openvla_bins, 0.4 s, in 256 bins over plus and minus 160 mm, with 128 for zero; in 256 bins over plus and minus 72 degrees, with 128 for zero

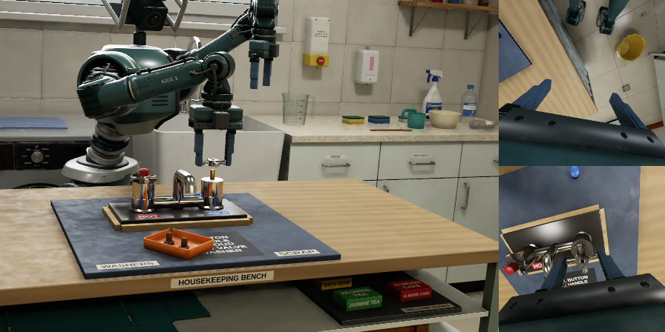R -80 -13 1602, -7 98 21, 93 -2 37, 57. L 31 -236 2048, -6 98 20, 31 -17 94, 110. Base. Camera 458, 6 -98 -20

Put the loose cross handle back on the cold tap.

128 135 130 128 128 128 109 128 128 128 128 128 128 255 128 128 128
